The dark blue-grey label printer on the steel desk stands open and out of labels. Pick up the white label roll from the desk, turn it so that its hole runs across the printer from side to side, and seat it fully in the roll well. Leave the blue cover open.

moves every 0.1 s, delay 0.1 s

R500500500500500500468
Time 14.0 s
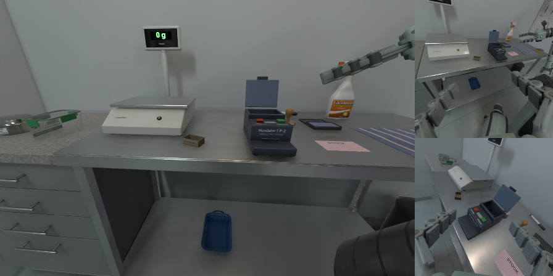C523 R569503348440544567571492570116e624555280 L441495275550541576586465462116e372542203

R501500505499500499500
R502501512498500498500
R505503525496499496500
R508504539494498493500
R510506548492497492500
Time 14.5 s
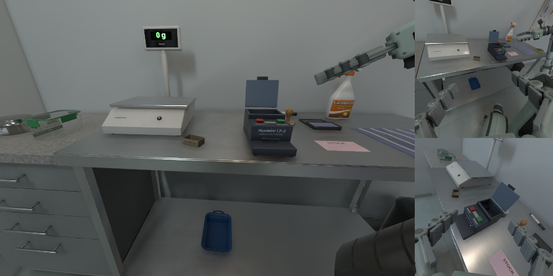C523 R571504359441552562569492572101e624548286 L441495275550541576586465462116e372542203

R511508551492497492500e492476535
R513510551493496492500e488480538
R514511551493495493500e486481537
R514514550494495494500e483483538
R514518549494494494500
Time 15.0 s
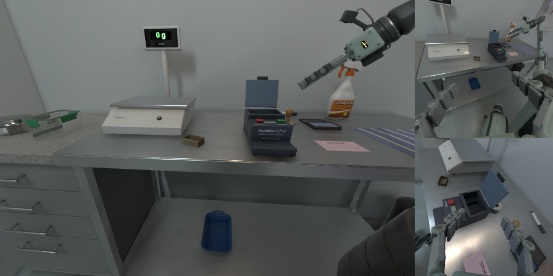C523 R578510387443568547560494580084e617536307 L441496275550541576586465462116e372542203

R511523548494492495500
R508527546495491496500
R502532541496489497500
R496535536497488498500
R490534530499488499500
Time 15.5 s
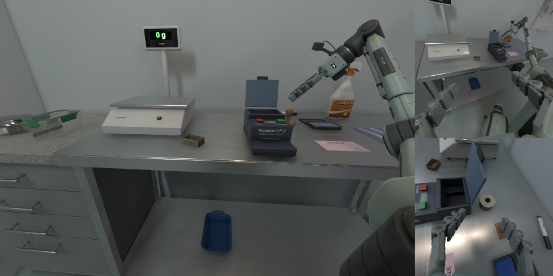C523 R580526410439575528542500591084e601531327 L441495275550541576586465462116e372542203

R485530524500488499500
R483527519500489499500
R482523516501489500500
R485518512501491501500
R489512508501495500500
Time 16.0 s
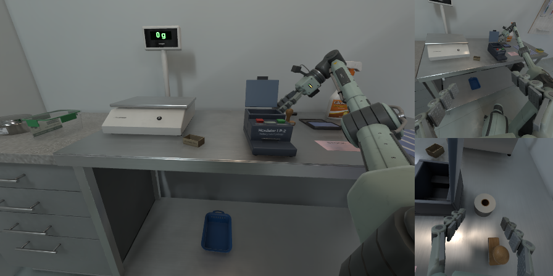C523 R571540420434574514521501598084e588528337 L441495275550541576586465462116e372542203

R494506504501498500500
hold
hold
hold
R500500500
R499501500
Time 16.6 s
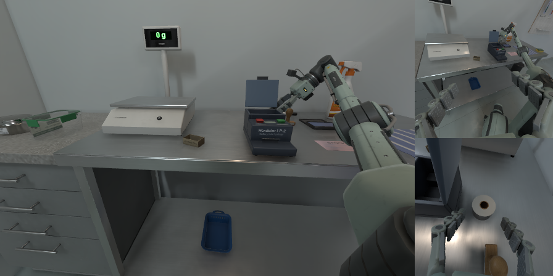C523 R570541421434574513519500598084e587529338 L441495275550541576586465462116e372542203

R497503501
R493506503
R486511504
R481515504
R481515504
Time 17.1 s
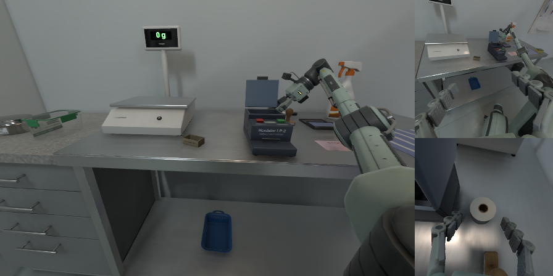C523 R564546422434574513519500598084e588533337 L441495275550541576586465462116e372542203

R484513503
R489508502
R495504502
R498501501
hold
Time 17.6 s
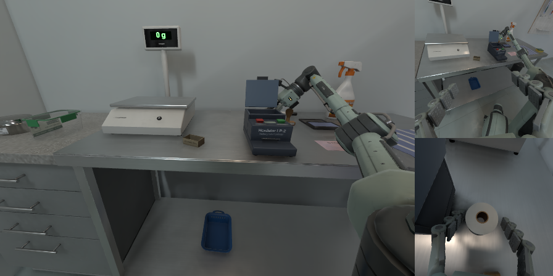C523 R559550424434574513520500598084e589535336 L441495275550541576586465462116e372542203

hold
R500500500500500500460
R500500500500500500460
R500500500500500500460
hold
R500500500500500500460
R500500500500500500460
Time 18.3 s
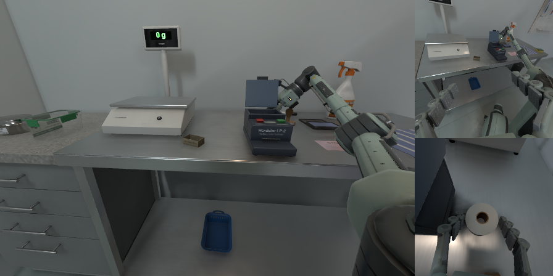C523 R559550424434574513520500598063e589535336 L441495275550541576586465462116e372542203

R500501500500499500460
R500501500500499500490
R500501500500500499490
R502499500500500500490
R505497500499500500500
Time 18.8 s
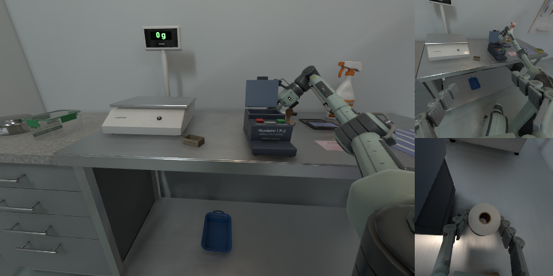C523 R559550424434574513519500598062e589535337 L441495275550541576586465462116e372542203

R510493500
R516489498
R522489492501500499500
R524491485501500498500
R524492480502499497500
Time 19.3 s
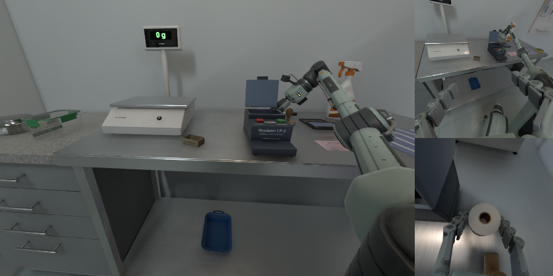C523 R569545420435575513519499598062e590532336 L441495275550541576586465462116e372542203

R522494479502498496500
R521495479502496494500
R521496479503495491500
R520497479505495489500
R519497480506494487500
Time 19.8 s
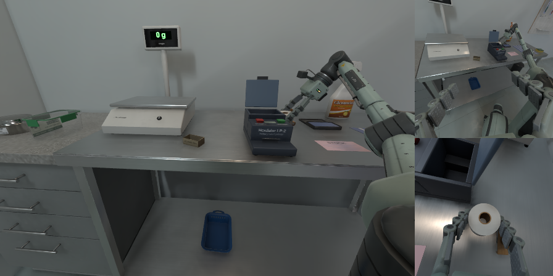C523 R580543409446583515512490599062e602533326 L441495275550541576586465462116e372542203

R518498482506493485500
R515499485507493484500
R513500487507493484500
R511500488506493485500
R509500491507493485500
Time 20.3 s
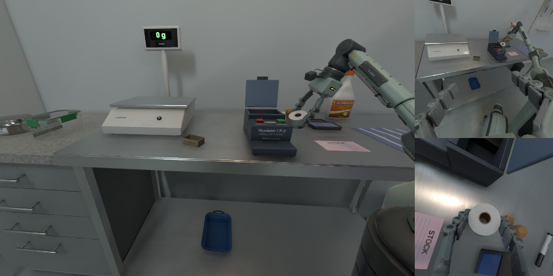C523 R589542401470593521493476597062e610532316 L441495275550541576586465462116e372542203

R508500492507493485500e510501486
R508500492506493485500
R507500494507493485500
R506501495507493484500
R505501495506493484500
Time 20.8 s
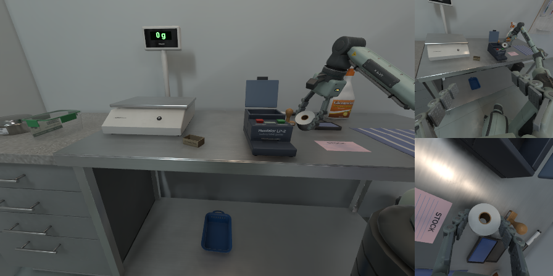C523 R593543397495595532472468590062e615531308 L441496275550541576586465462116e372542203

R504501496506493485500
R505501496507493485500
R505501496507493485500
R504501497507493485500
R503501498507493484500e506498486
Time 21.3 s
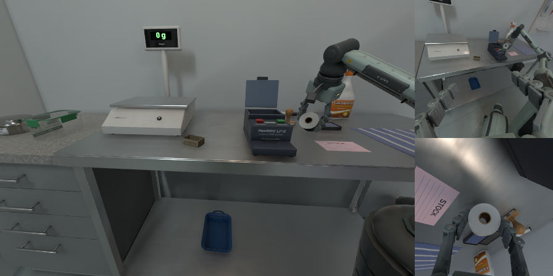C523 R595544395517587545451468581062e620529300 L441496275550541576586465462116e372542203

R503501498507493484500
R503501499507493485500
R504502499507493485500
R505503500507493485500
R505504500506494487500e504500487
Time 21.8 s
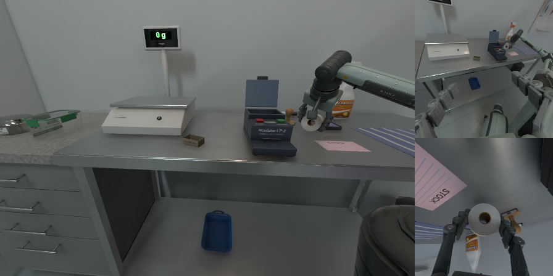C523 R597545395535572560432475569062e623526291 L441495275550541576586465462116e372542203

R504506500504496491500e503500490
R502509500502498495500e502499493
R501509500
R500505500
R500502500
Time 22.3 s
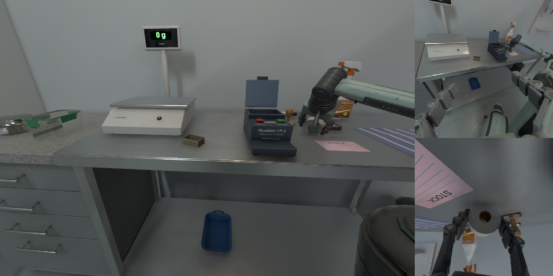C523 R598549395539566564427479565062e624527288 L441496275550541576586465462116e372542203

hold
hold
R500500500500500500516
hold
hold
hold
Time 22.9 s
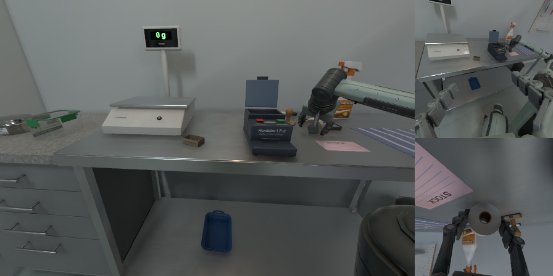C523 R598549395539566564427479565069e624527288 L441496275550541576586465462116e372542203

hold
hold
hold
R499498498
R497494494
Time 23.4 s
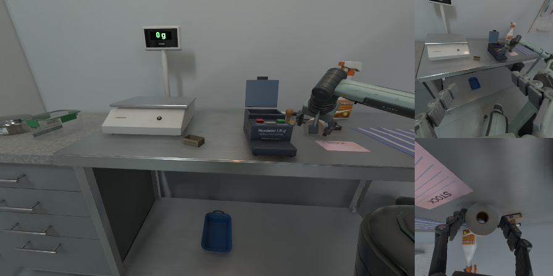C523 R598548394538566564427479565078e624527288 L441496275550541576586465462116e372542203

R493489489
R490484484500500501500
R491483485500502504500
R495487490499505509500
R499491496498506513500
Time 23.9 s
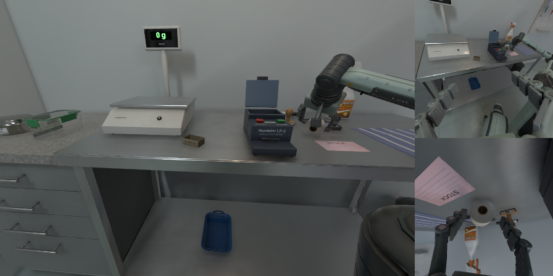C523 R594541388536569563431474568078e624527287 L441496275550541576586465462116e372542203

R501493499497507515500
R502493500497508516500e498507510
R503494500498508516500e498509509
R503494500498508516500e498505507
R504495500498508516500e499503504
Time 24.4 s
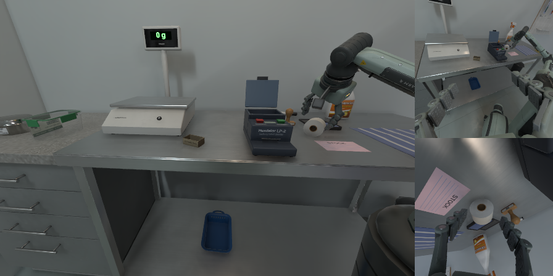C523 R596537387522581555452460578078e623530292 L441495275550541576586465462116e372542203

R504496500498508516500e499504504
R505497501498508516500
R505498502498508515500
R506499502498508515500
R506499501498508516500
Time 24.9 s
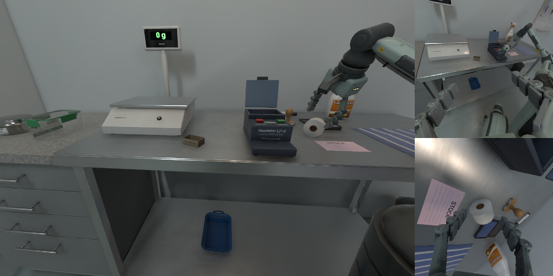C523 R598536388504587549478453585078e622532293 L441496275550541576586465462116e372542203

R506499501498508516500
R506500501498508516500
R505500501498508516500
R506500500498508515500
R506501500498508515500e501507499
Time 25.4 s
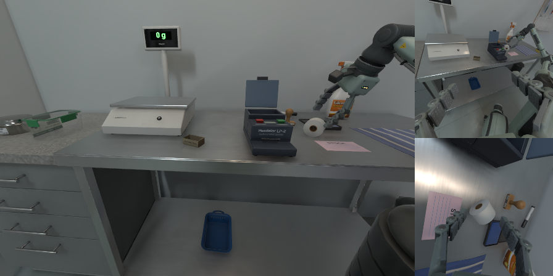C523 R601536388486587546504454589078e622533293 L441496275550541576586465462116e372542203

R506501500498508516500e500508499
R505501500498507516500
R506502500498508516500
R506502500498508516500
R505502500498508516500
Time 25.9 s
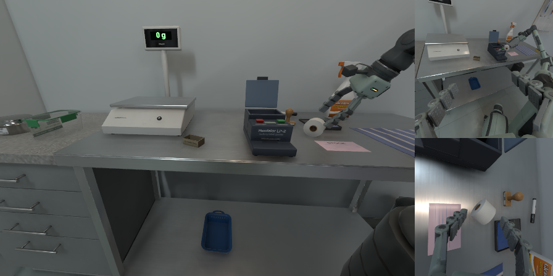C523 R605536388465581546533464587078e623537291 L441496275550541576586465462116e372542203

R504502499498508516500
R505503499498508516500
R505503499498508515500
R504503499498507515500
R504504498498507516500e501513493
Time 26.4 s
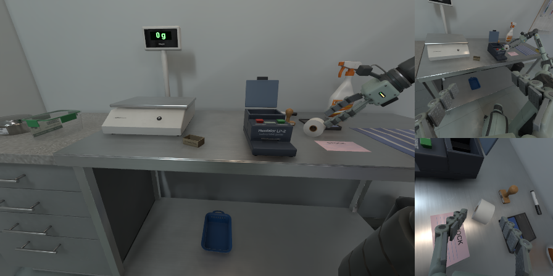C523 R607538388449570550554481582078e624541287 L441496275550541576586465462116e372542203

R504504499498508516500e501513493
R503504499498507515500e501511492
R503503499498506512500e500511493
R502502499499504508500
R501501499500502504500
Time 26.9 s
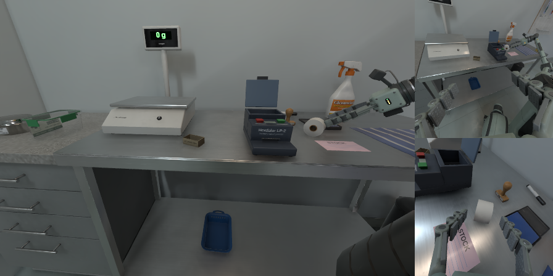C523 R609539387439558554566499575078e624547284 L441495275550541576586465462116e372542203

hold
hold
R499500501
R498502502
R496505503499501500500
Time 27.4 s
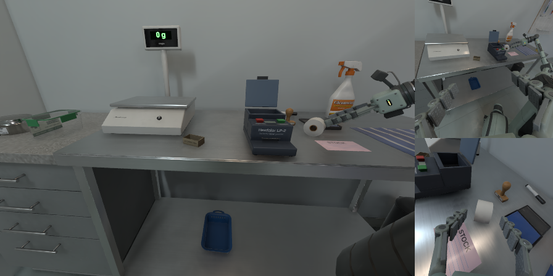C523 R608540388439557555566499575078e625548284 L441495275550541576586465462116e372542203

R493508506
R490511508500501500500
R490511509
R492509507
R494505505
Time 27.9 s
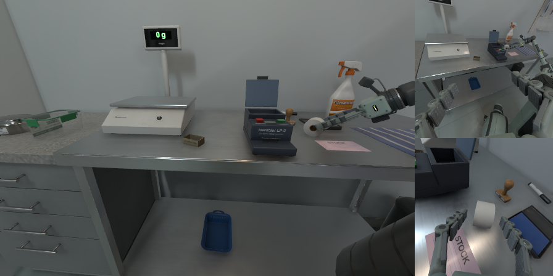C523 R604545391440557555568500574078e624549284 L441495275550541576586465462116e372542203

R496503503
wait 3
R500500500500500500460
R500500500500500500460
R500500500500500500460
hold
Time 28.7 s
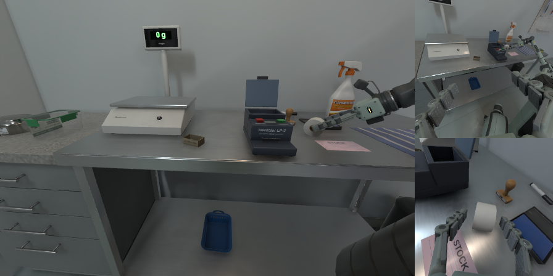C523 R603546392440557555568500574077e624549284 L441495275550541576586465462116e372542203

R500500500500500500460
R500500500500500500460
R500500500500500500460
R500500500500500500460
R500500500500500500490
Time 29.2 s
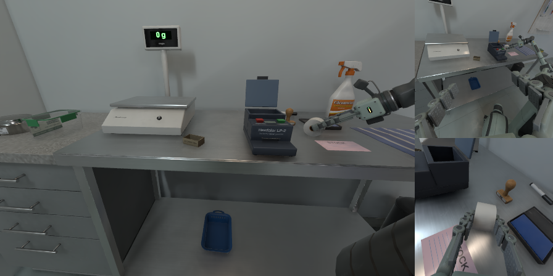C523 R603546392440557555568500574041e624549284 L441495275550541576586465462116e372542203

R500500500500500500490
R500498500500500500490
R500493500
R501485494499502500500
R503477484496506499500
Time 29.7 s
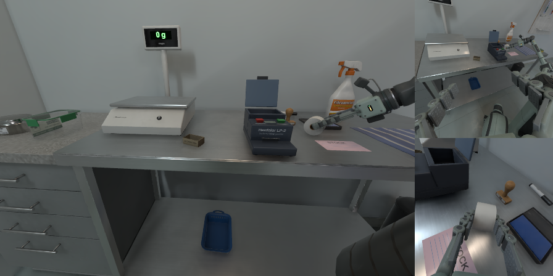C523 R603543391440558556568501573041e624548284 L441495275550541576586465462116e372542203

R504470475494510497500e504489488
R504464471492512497500e503487489
R502460473492513497500e503479494
R499457478491512497500
R493456486491512497500
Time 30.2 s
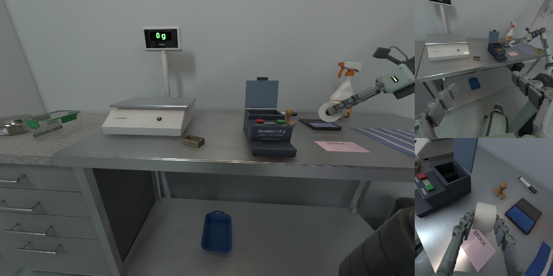C523 R605523377457569558583505555041e626538280 L441496275550541576586465462116e372542203

R486456497492512497500
R477462507493511497500
R468470515493511498500
R462481519493512498500e486470529
R459493520494511497500e486468521
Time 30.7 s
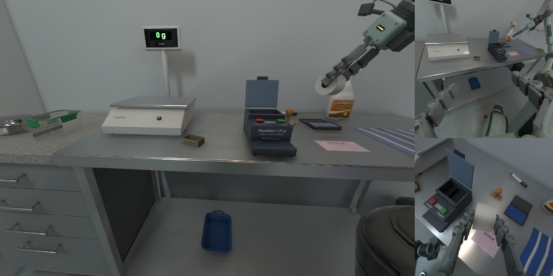C523 R591504381475580554594507534041e621519294 L441496275550541576586465462116e372542203

R456501519494511497500e486472517
R455507517493512498500
R454513514493512498500
R454517511493512498500
R456519508492513498500
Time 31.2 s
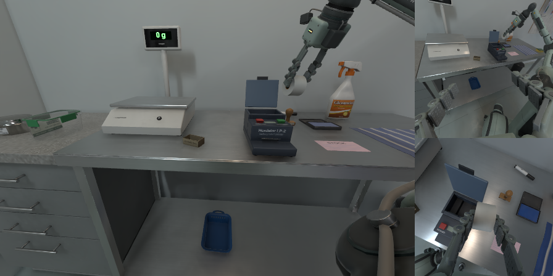C523 R569508388490588546599504513041e613506302 L441496275550541576586465462116e372542203

R458520505492512498500
R465518504494510498500
R477513502496507499500
R487507501498504500500
R495503500
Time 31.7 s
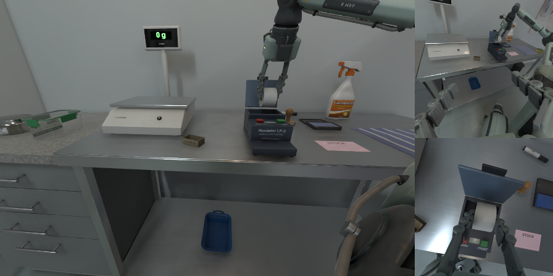C523 R550517391503593536600499494041e601491309 L441496275550541576586465462116e372542203

hold
hold
hold
R500502500
R500505501
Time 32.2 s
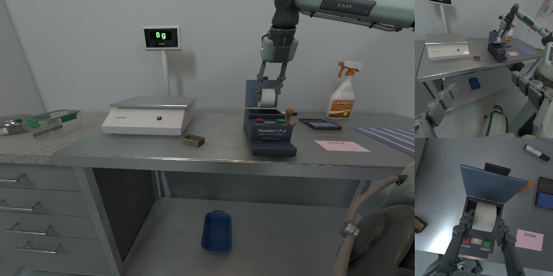C523 R550518391502593536600500494041e601491309 L441496275550541576586465462116e372542203

R500511501
R499517501
R499520500
R500521500
R501519500
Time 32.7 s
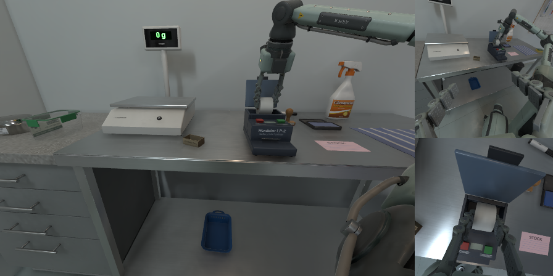C523 R550527391503593536600500494041e604497310 L441496275550541576586465462116e372542203

R500518500499500500500
R500516500
R500514500
R500511499
R500509499
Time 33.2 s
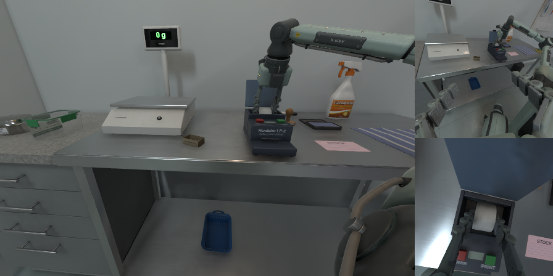C523 R550536391503593535600500494041e606501310 L441496275550541576586465462116e372542203

R500505500
R500503500
hold
hold
R500500500500500500514
hold
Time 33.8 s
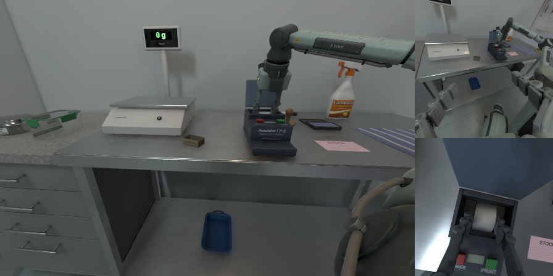C523 R550538391503593536600500494041e606502311 L441496275550541576586465462116e372542203

hold
hold
hold
hold
hold
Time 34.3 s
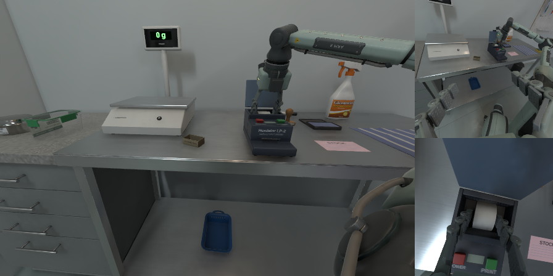C523 R550538391503593536600500494055e606502311 L441496275550541576586465462116e372542203

R500496499
R500490498
R499480496
R499472494
R500466489
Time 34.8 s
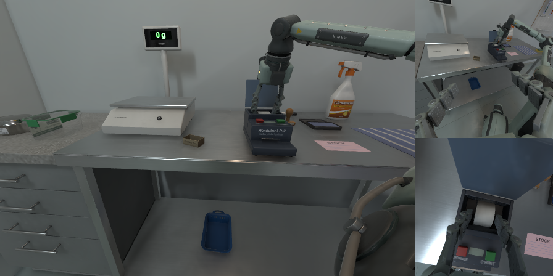C523 R550529389503593535600500494055e605498309 L441496275550541576586465462116e372542203

R499464484501500500500
R498464474505500500500e505492485
R497468466509500500500
R498472461512500499500
R497477460513500499500
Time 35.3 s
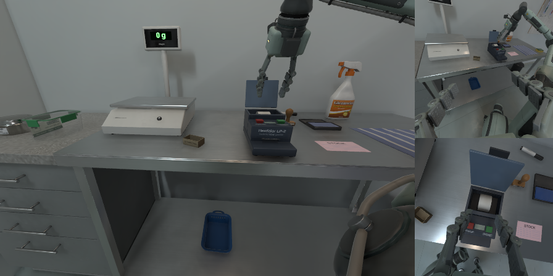C523 R549511374503588547600500494055e608494299 L441496275550541576586465462116e372542203

R497484469511500499500
R499491480507501499500
R500497491
R500499498
hold
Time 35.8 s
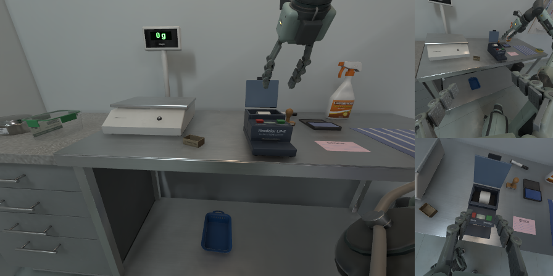C523 R548506364504582557600500493055e612495293 L441496275550541576586465462116e372542203

hold
hold
hold
hold
hold
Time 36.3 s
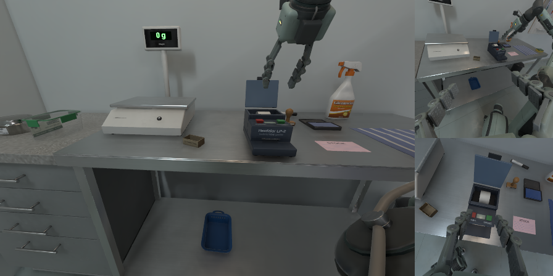C523 R548506364504582557600500493055e612495293 L441496275550541576586465462116e372542203

hold
hold
hold
hold
hold
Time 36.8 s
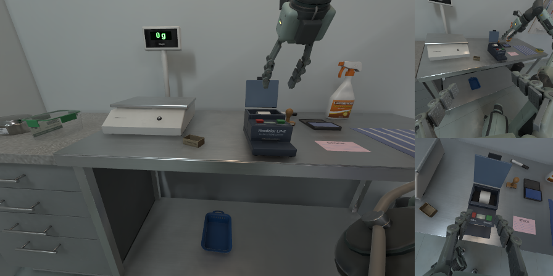C523 R548506364504582557600500493055e612495293 L441496275550541576586465462116e372542203

done
